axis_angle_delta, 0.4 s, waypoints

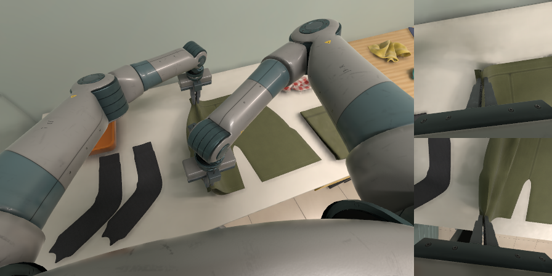R 314 -53 936, 0 0 -100, 16 -99 0, 4. L 730 -64 871, 12 2 -99, 16 -99 0, 8. Base. Head -10 58. Camera 125 -13 1520, 52 -9 -85, -17 -99 0

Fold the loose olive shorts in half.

right position: 0.2 -0.9 0.8; rotation: -0.86 0.40 -0.31 0.2; gripper: 0.2
left position: 0.1 -0.4 0.3; rotation: 0.34 -0.94 0.00 1.1; gripper: 0.5
base: 0.0 0.0 0.0
